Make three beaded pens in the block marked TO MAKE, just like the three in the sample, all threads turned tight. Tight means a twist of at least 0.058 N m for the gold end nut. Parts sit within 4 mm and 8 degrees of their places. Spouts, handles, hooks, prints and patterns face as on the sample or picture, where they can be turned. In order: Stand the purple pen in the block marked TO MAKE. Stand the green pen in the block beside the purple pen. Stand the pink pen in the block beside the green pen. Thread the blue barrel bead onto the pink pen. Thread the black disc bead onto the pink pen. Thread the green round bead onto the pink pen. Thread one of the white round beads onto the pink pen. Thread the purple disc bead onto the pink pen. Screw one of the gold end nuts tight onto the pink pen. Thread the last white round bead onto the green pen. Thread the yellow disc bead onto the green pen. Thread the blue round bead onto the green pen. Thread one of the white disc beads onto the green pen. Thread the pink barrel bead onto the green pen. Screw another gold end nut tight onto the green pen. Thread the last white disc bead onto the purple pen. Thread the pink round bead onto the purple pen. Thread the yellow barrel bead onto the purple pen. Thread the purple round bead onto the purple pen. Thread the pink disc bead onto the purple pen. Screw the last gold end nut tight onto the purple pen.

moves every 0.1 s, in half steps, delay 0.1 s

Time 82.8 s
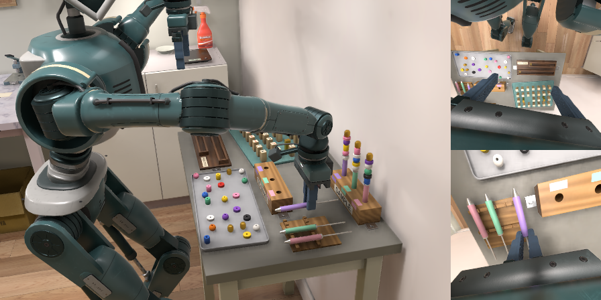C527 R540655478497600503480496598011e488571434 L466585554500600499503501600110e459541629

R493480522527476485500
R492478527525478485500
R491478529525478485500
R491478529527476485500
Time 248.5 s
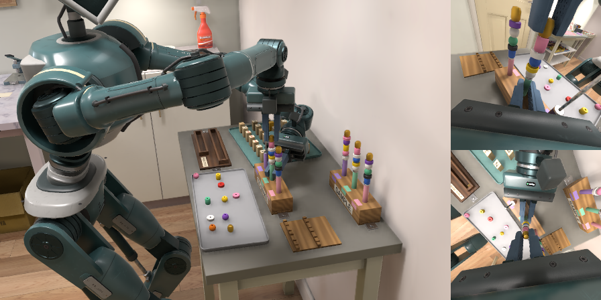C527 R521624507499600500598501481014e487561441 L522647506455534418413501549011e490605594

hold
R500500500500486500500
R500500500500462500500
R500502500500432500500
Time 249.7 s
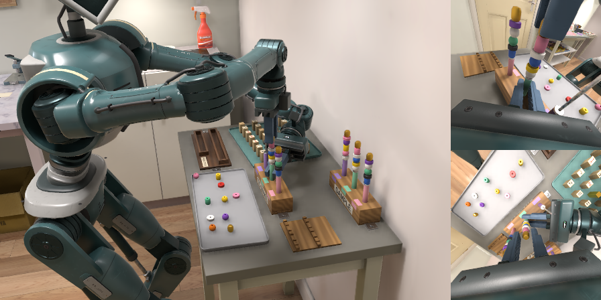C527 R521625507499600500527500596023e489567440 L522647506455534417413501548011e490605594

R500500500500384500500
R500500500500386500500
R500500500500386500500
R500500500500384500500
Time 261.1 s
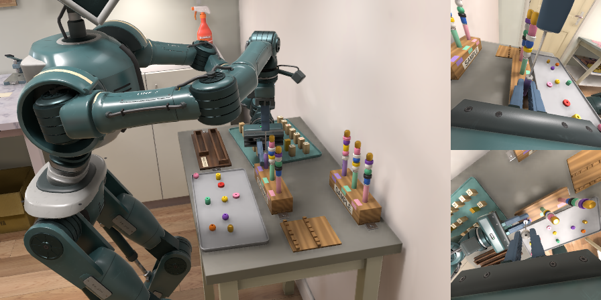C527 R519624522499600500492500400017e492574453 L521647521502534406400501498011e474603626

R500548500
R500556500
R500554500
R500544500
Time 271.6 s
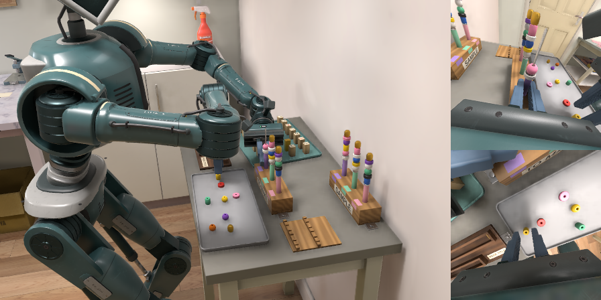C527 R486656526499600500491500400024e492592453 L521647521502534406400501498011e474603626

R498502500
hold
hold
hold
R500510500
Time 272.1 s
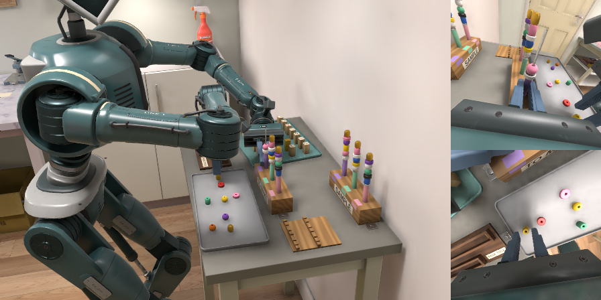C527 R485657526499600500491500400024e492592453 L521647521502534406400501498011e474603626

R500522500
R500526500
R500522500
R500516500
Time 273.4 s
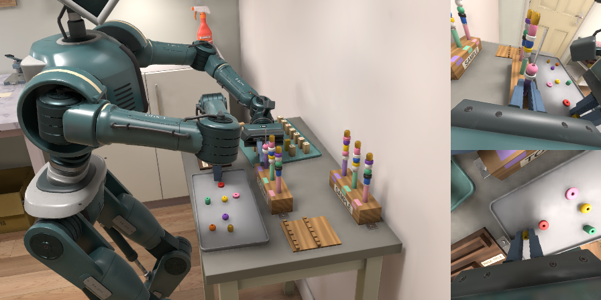C527 R485662526499600500492500400013e491595453 L521647521502534406400501498011e474603626

R502472500
R511446493
R522424488
R538410486
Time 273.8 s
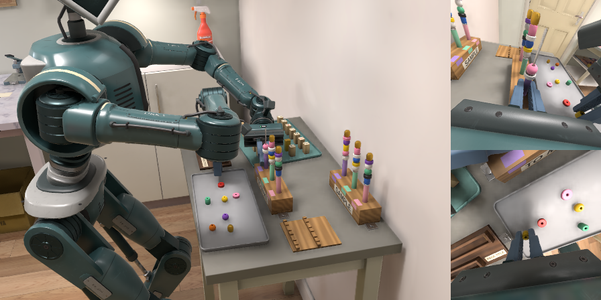C527 R486656526499600500492500400013e492592452 L521647521502534406400501498011e474603626

R552412487
R563416488
R570420491
R575422494
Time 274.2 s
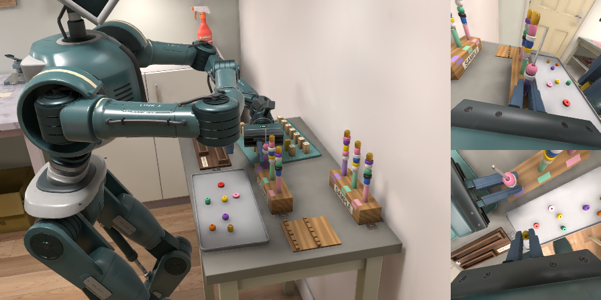C527 R496638523499600500492500400013e492582449 L521647521502534406400501498011e474603626

R577428495
R571438497
R562452499
R543468500
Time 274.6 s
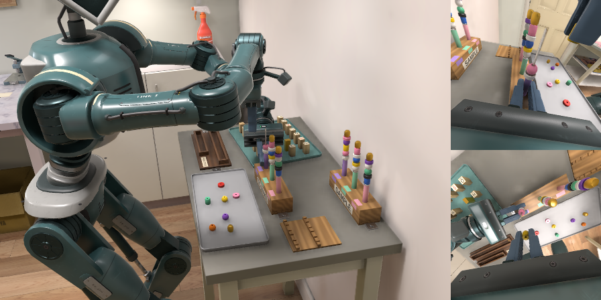C527 R512623522499600500492500400013e492575451 L521647521502534406400501498011e474603626

R527480500
R516490500
R508496500
hold
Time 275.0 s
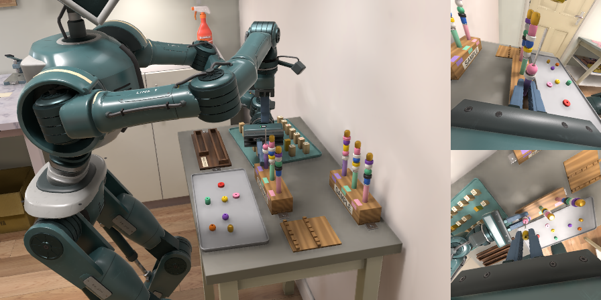C527 R519618522499600500492500400013e492572454 L521647521502534406400501498011e474603626

R500500500
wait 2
R498510500
R496522501
R496526499
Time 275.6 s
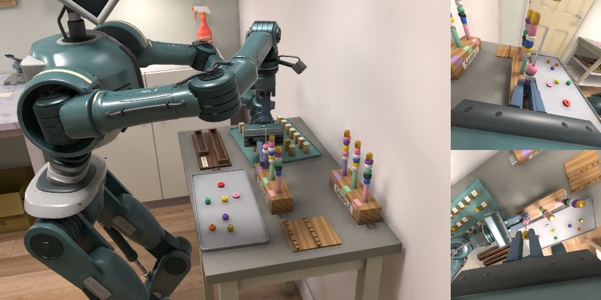C527 R519618522499600500492500400013e492572454 L521647521502534406400501498011e474603626

R496524499
R498524500
R500528500
R500538500
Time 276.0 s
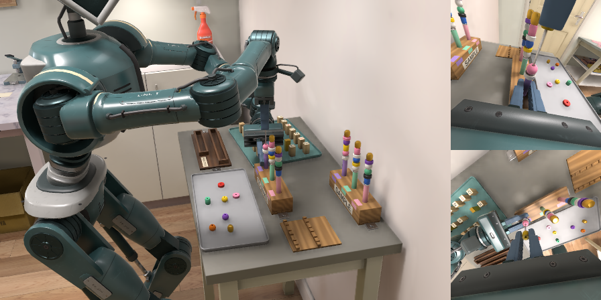C527 R519624522499600500492500400013e492575453 L521647521502534406400501498011e474603626

R500546500
R500544500
R500532500
R500518500
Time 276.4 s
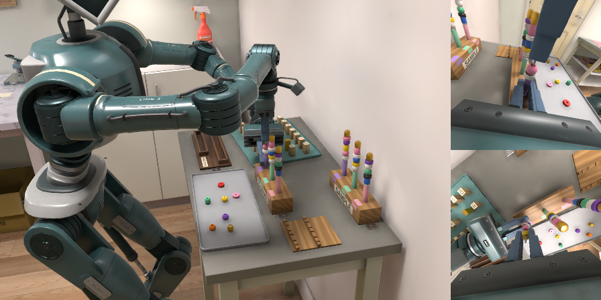C527 R519632522499600500492500400013e492579453 L521647521502534406400501498011e474603626

hold
hold
hold
R500500500
R500500500500500500510
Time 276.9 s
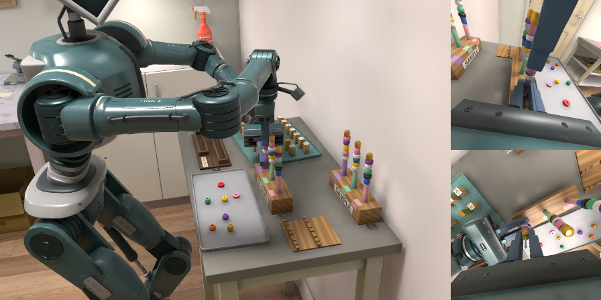C527 R519635522499600500492500400013e492581453 L521647521502534406400501498011e474603626

R500500500500500500509
hold
hold
R498500500
R486498501
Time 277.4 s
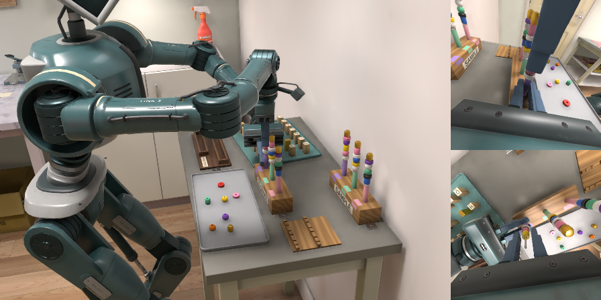C527 R519635522499600500492500400022e492581453 L521647521502534406400501498011e474603626

R471498499
R453506479e496498466
R439518455e491504440
R434532434e485510423
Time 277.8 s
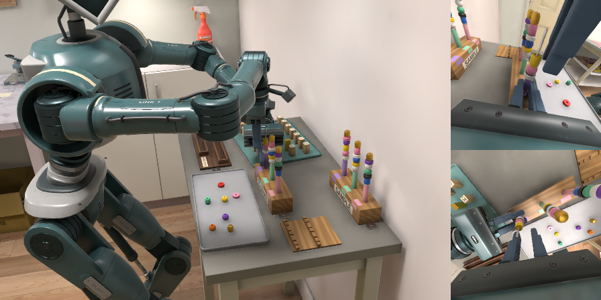C527 R511635519499600500492500400022e492580449 L521647521502533406400501498011e474603626

R438540423
R444544417
R450544414500500502503
R453548411
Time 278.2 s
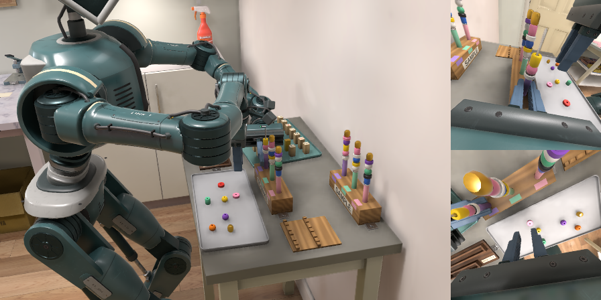C527 R498643503499600500492500400022e487583432 L521647521502534406400501498011e474603626

R459548411
R473546418498500500500
R485540430
R492528452
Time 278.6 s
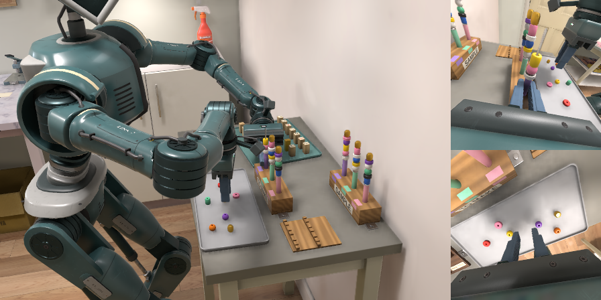C527 R491653485499600500492500400025e477588415 L521647521502534406400501498011e474603626

R497516470
R500508484
R502506493
R501502498
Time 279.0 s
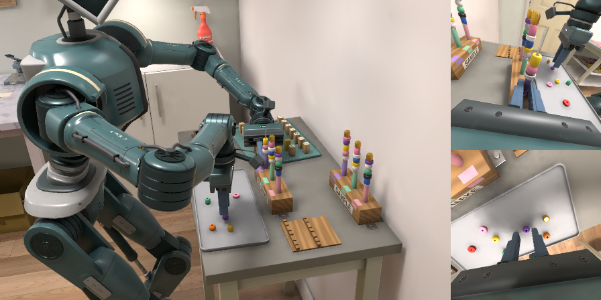C527 R490657479499600500492500400025e472589409 L521647521502534406400501498011e474603626

hold
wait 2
R500512500
R500522500
R500526500
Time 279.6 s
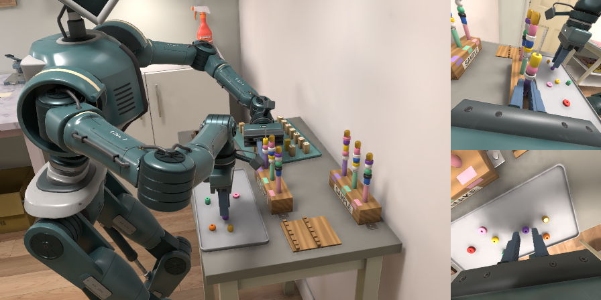C527 R490657479499600500492500400025e472590409 L521647521502534406400501498011e474603626

R500522500
R500518500
R500510500
hold
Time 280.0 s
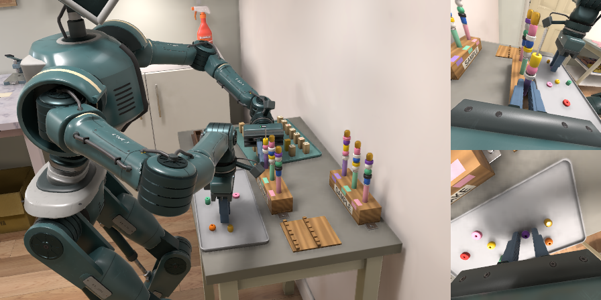C527 R490662479499600500492499400025e472592409 L521647521502534406400501498011e474603626

hold
R500500500500500500484
hold
hold
hold
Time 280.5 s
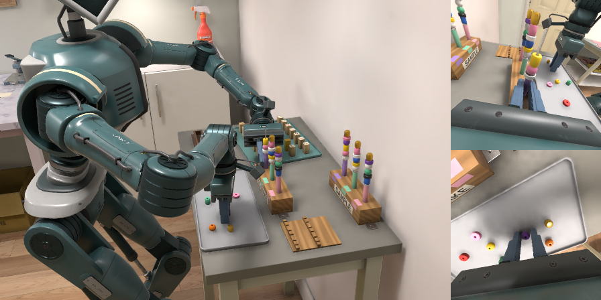C527 R490663479499600500492499400016e472593409 L521647521502534406400501498011e474603626

R500498500
R500486500
R501470504500500500504
R504450524
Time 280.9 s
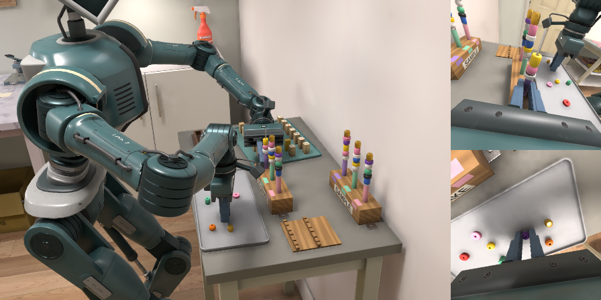C527 R490662479499600500492499400015e472592409 L521647521502534406400501498011e474603626

R509434545500500500500
R520428563e544464551
R529428569
R536430571
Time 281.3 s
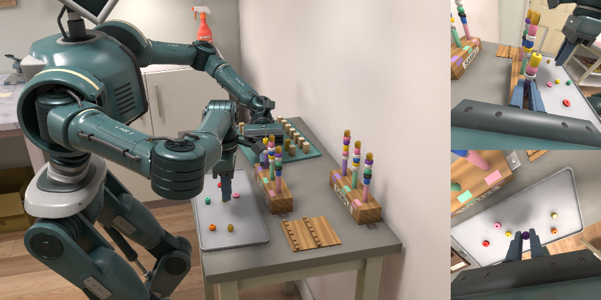C527 R493649487499600500492500400015e478587415 L521647521502534406400501498011e474603626

R543432574
R547434573
R550436570
R554438569
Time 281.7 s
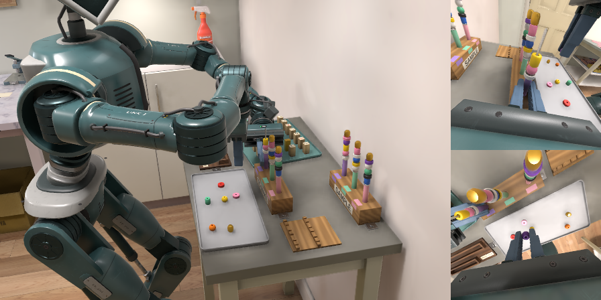C527 R502635502499600499492499400015e487580430 L521647521502534406400501498011e474603626

R558442568
R554450561
R547458548
R535472533
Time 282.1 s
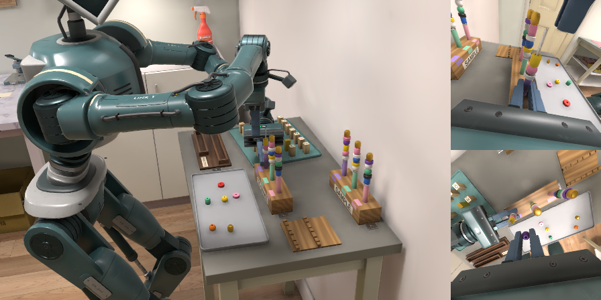C527 R513622516498600500492499400015e491573446 L521647521502534406400501498011e474603626

R523482519
R513492509
R505496505
hold
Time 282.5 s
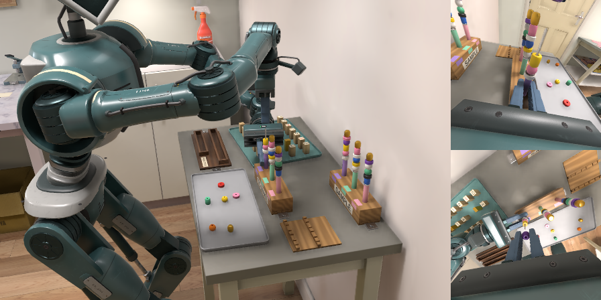C527 R519618521499600500492500400015e492571453 L521647521502534406400501498011e474603626

hold
R500500500
hold
R500502500
R498512500
R496524501
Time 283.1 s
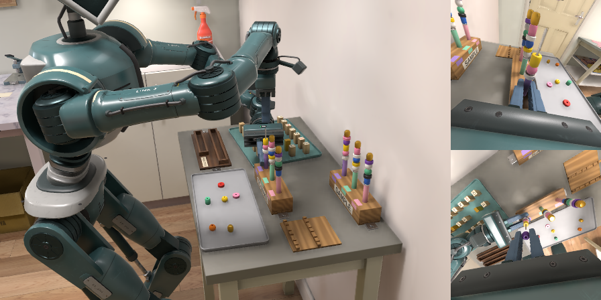C527 R519618522499600500492500400015e492571454 L521647521502534406400501498011e474603626

R498528500
R498526499
R498528499
R500532500
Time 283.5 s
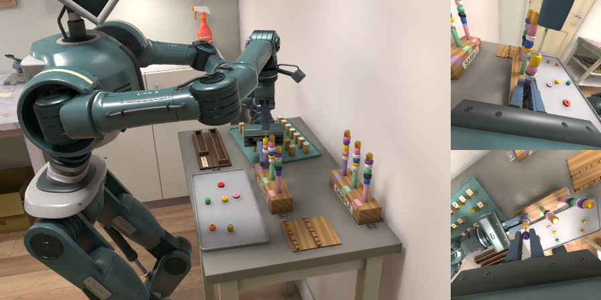C527 R519624522499600500492500400015e492574453 L521647521502534406400501498011e474603626

R500534500
R500530500
R500520500
hold
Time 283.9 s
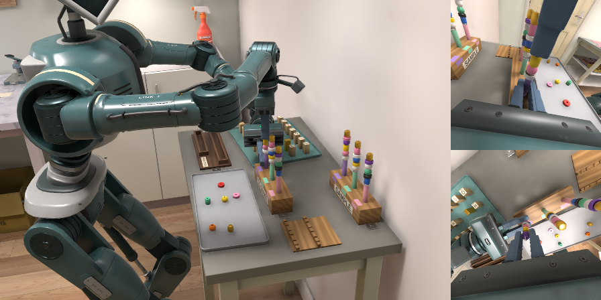C527 R519630522499600500492500400015e492577453 L521647521502534406400501498011e474603626

hold
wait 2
R500500500500500500510
R500500500500500500509
hold
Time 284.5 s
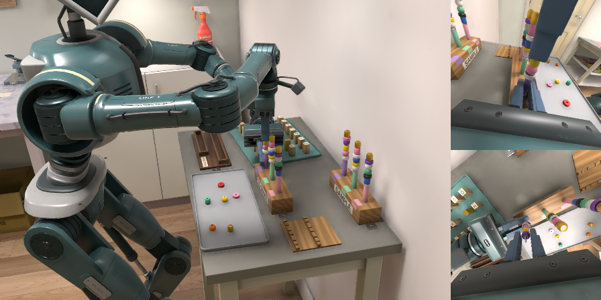C527 R519631522499600500492500400023e492578453 L521647521502534406400501498011e474603626

hold
R498500500
R488498501
R477500499500500500503
R464514488
